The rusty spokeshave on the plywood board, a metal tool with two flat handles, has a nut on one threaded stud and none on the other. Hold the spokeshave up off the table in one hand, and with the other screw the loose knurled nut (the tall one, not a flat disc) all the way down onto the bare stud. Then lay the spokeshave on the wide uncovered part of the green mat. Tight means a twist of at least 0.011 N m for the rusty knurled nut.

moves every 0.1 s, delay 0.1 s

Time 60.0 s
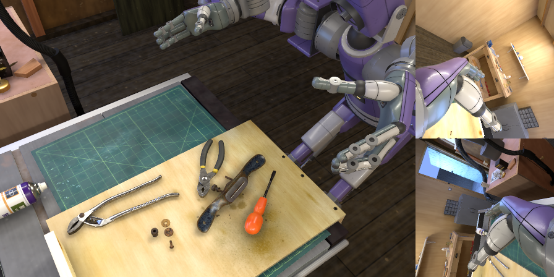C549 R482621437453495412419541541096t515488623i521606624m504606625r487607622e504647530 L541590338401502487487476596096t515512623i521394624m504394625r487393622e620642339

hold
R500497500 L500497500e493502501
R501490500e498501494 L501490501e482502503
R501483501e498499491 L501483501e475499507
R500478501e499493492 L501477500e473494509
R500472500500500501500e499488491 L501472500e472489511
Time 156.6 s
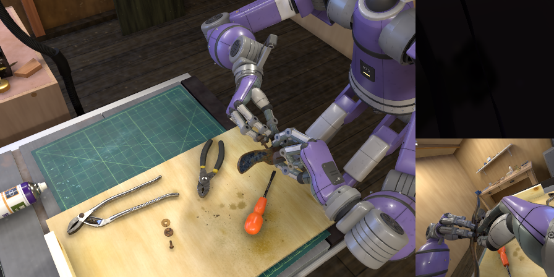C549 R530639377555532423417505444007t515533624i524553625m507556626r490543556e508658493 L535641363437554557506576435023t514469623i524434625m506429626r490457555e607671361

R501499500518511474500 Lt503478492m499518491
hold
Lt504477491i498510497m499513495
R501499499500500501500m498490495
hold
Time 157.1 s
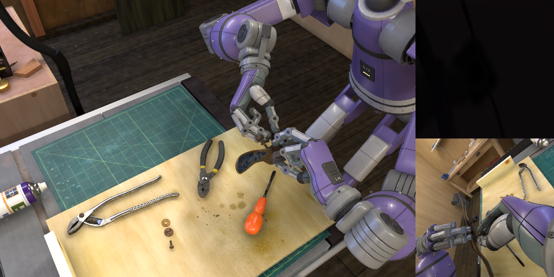C549 R530639377554532422417533455007t515533624i524553625m507557626r490543556e507655488 L535641363438554557506576435023t514469623i524434625m506428626r490457555e607671361

hold
Rt499507498i499497499m500493497
Rt500502499i500499499m501498499
Rt500499500i500501500m500501500 Lt503479492m500515494
Rt500498500i500501500m500501500
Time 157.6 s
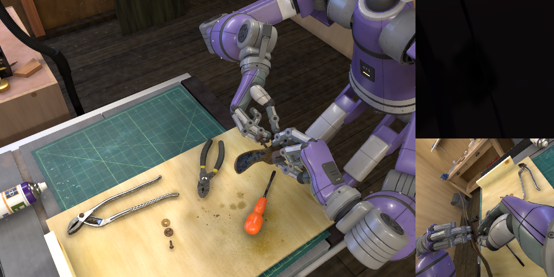C549 R530639377554532422417533455009t515533624i524554625m506558626r490543556e507655488 L535641363437554557506576435022t514468623i524434625m506428626r490457555e607671361

Rt500498500i500502500m500501499
R500500499t500497500i500502500m500501499
Rt500495500i500506500m500506499r500499501
Rt500497501i500510500m500507500r500499505
Rt500500501i500510500m500506500r500497506
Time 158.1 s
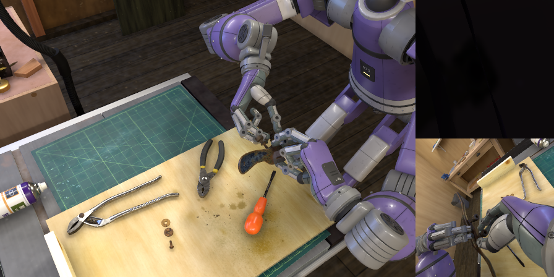C549 R531639377554532422417532455020t515528624i524561625m506565625r490542558e507655487 L535641363437553556506576435022t515468623i523434625m506428626r490457555e607671361

Ri499505500m500501500r500498507
R500500500497499503500t500501500i499500500r500499505
R499502501484494516500m500498500 Lt501479492
R499504502471489531500
R499504502467487540500r500500501e511524531
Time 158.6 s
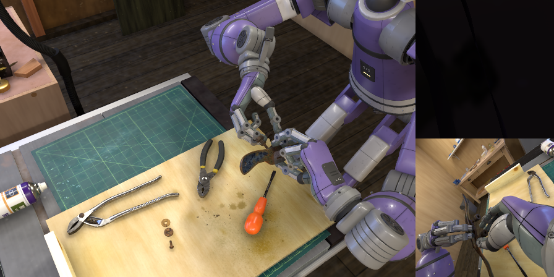C549 R530639377554527420417502444021t515529624i523565625m506565626r490540565e510662494 L535641363437553556506576435022t515468623i523434625m506428626r490457555e607671361

R500502501468486545500e504508524
R500501500469486546500
R499500501469486546500
R499500501470486546500
R499500500471486546500
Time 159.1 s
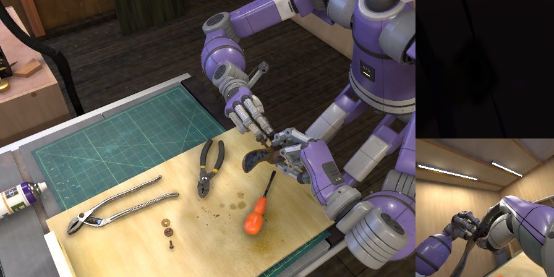C549 R530639377553525419469417454021t515529624i523565625m506565625r490540566e509660499 L535641363437553556506576435022t514468623i523435625m506428626r490457555e607671361

R500500499471485546500
R500500499471485545500
R500500500471486546500
R500499500471486546500
R500499499471486546500
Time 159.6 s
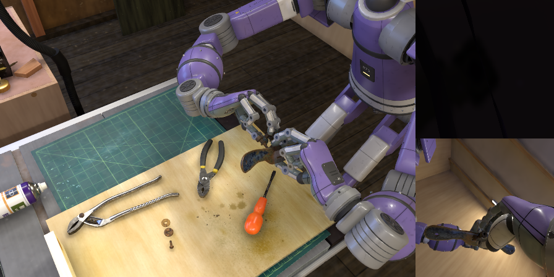C549 R530640377553525419546411503021t515529624i523565625m506565625r490540566e507654485 L535641363437554556506576435022t514468623i523435625m506428626r490457555e607671361

R500499499471486546500
R500498499472486546500
R500498499472486546500
R501498500471485547500 Lt501480492i499509497m500515493
R501499500472486545500
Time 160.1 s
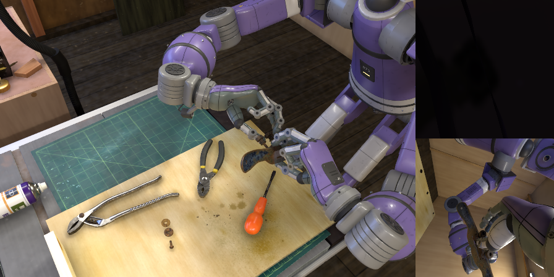C549 R530639377554524419584489553021t515529624i523565625m506565625r490540566e508639469 L535641363437553556506576435022t514468623i523435625m506428626r490457555e607671361

R501499500471486546500
R500499500472487545500
R500499501471486546500e492478518
R501500501471486547500
R501500501471486546500
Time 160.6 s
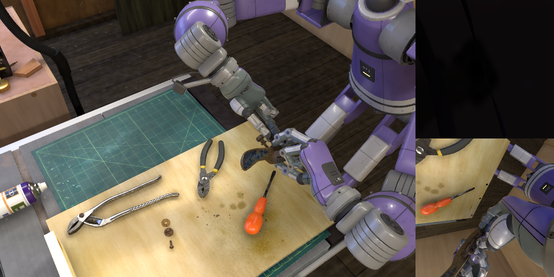C549 R530639377554525420530583546021t515529624i523565625m506565625r490540566e504624474 L535641363437553557506576435022t513469623i523435624m506428626r490457555e607671361

R500499501471486545500
R500500501471486545500
R500501501471487545500
R500501500471487545500
R500501500470486546500
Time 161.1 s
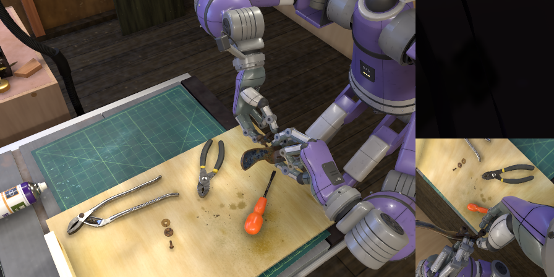C549 R530639377554525420454589497021t515529624i523565625m506565625r490540566e501623485 L535641363437553556506576435022t513469623i523435624m506428626r490457555e607671361

R500500500471486545500
R500501501472487542500
R500501501483492526500e501516513
R500501500493498509500
hold
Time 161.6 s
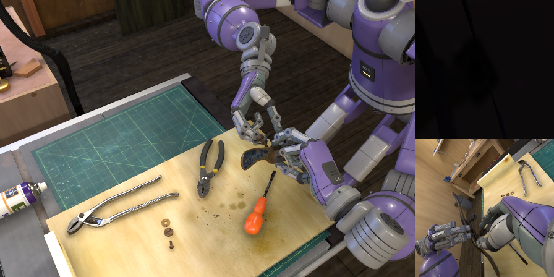C549 R531639377554526420417532454021t515529624i523565625m506565625r490540566e501632496 L535640363437553556506576435022t513469623i523435624m506428626r490457555e607671361

hold
R497501499500499500500t500502500i500498500m500497500
R496501499500498500500t500505500i500496500m500495500
Rm500495500 Lt503479493i499508498m499515493
R498501500502500496500t500504500i500496500m500494500
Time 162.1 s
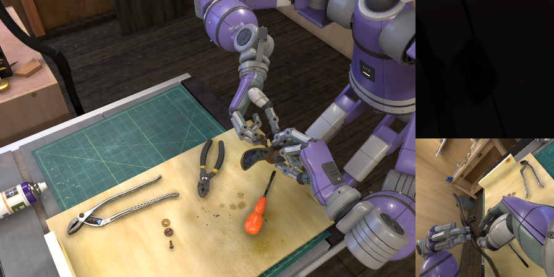C549 R530640377555525420418532453015t515532624i523563625m506561626r490540566e501632497 L535641363437553556506576435022t513469623i523435624m506428626r490457555e607671361

R499500500513505481500t500504500i500496500m500494500
R499500499524511465500t500499500m500494500
R500499499530514457500i500496500m500499499e501473476
R502499499531514455500t501506498i500499499m500497498 Lt502476491i499512496m500512496
R501498500530513455500t502513497i500498499m500496498r500500497 Lt501476491m500508498
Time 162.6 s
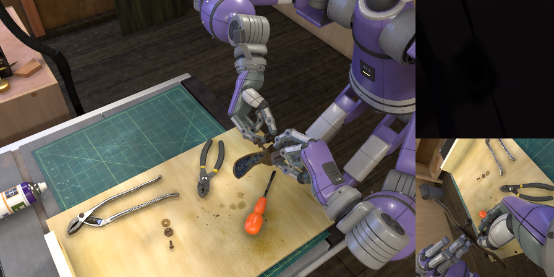C549 R529640377555525420443581486010t514532625i524558625m506557626r490540566e501625491 L535640363437553556506576435019t515469623i523435625m506435622r490457555e607671361

R501498500530513455500t502516495i499496498m500493497
R500498499531514455500t501513496i499494498r500500497
R500498498531514455500m500492496r500500497
R500499498530514455500t500510497
R499499499530514455500m499492496r500500497
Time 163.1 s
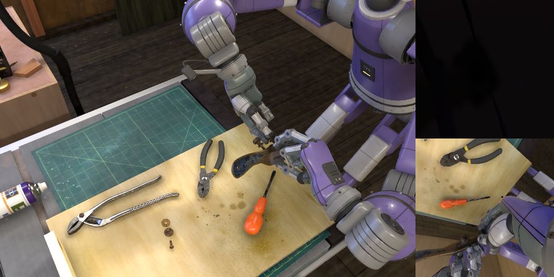C549 R530640377556525421532582548007t516536624i524559625m507557626r490540561e505624473 L535640363437553556506576435018t515468623i524435625m506435623r490457555e607671361

R499499499531514454500
R499500499530514455500r500501497
R499500499531515454500 Lt500476491m500507498
R499500499530514455500e503523497
R499501499530514454500t500511496i498492497m500495498r500501498
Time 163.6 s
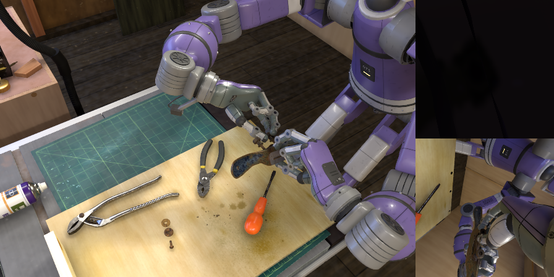C549 R530639376556525421581505559006t516536624i524560625m506554624r490541558e508631466 L535640363437553557506576435018t515468623i524435625m506435623r490457555e607671361

R499500499530514455500
R500500500529514455500
R500500500530514455500
R500500501530514455500t499511497i498493498m500498500r500501500
R500500501530515455500t499513496e498522541 Lt499475491i498513496m500507499
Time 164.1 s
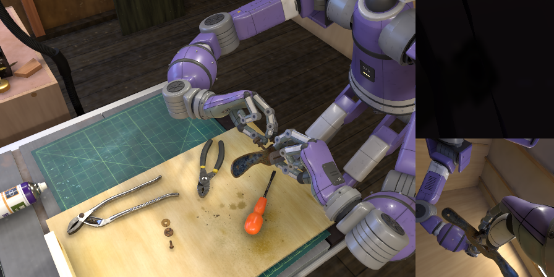C549 R529640376556525421550414508006t516535624i524559625m506553624r490542556e507650479 L535640363437553557506576435019t515468623i524435625m506435623r490457555e607671361

R500501501530515455500m500498499
R500500500530515454500
R499500500530515454500
R500500500530514456500
R500500500529514456500
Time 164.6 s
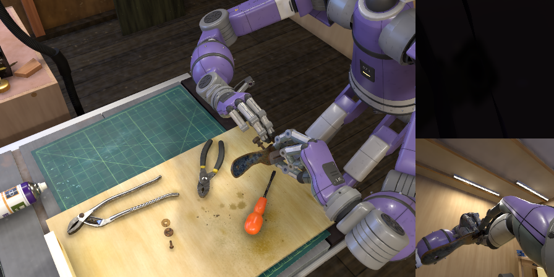C549 R529640376556525421475414455007t514534624i523557625m506554625r490543556e507657496 L535640363437553557506576436018t514468624i523434625m507434624r490457555e607671361

R501500500530514455500
R501500500531514455500
R500500499531514456500t504514496i499496499e503505484
R500499499531514456500
R500499499529514459500
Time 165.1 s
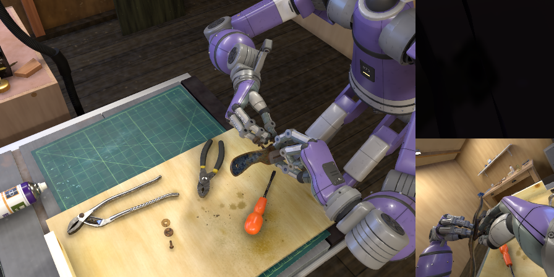C549 R530640377557524421420495441007t513535624i523558625m506555625r490543556e511663497 L535640363437553557506576435018t514468624i523434625m507434624r490457555e607671361

R500499499519509475500e494487480
R499498499507503491500i499494498m500495498
hold
R499499499
Rt503509497i499495498m500496498
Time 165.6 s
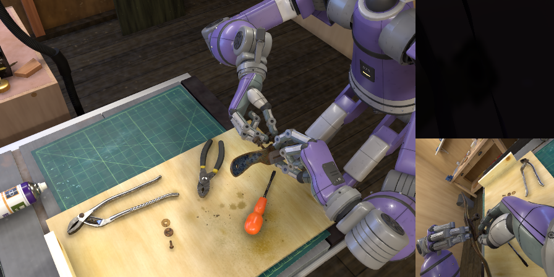C549 R530640377556524421419533452006t514536624i524558625m506556626r490543556e509659490 L535640363437553557506576435019t514468624i523434625m507434624r490457555e607671361

Rt501503499i500498499m500499499
Rt500499500i500501500m500501500
Rt500499500i500502500m500502500 Lt500476490m499507499
Rt500499500i500503500m500502500
Rt501498500i500503500m500502500
Rt501495499i500506500m500506499r500499502
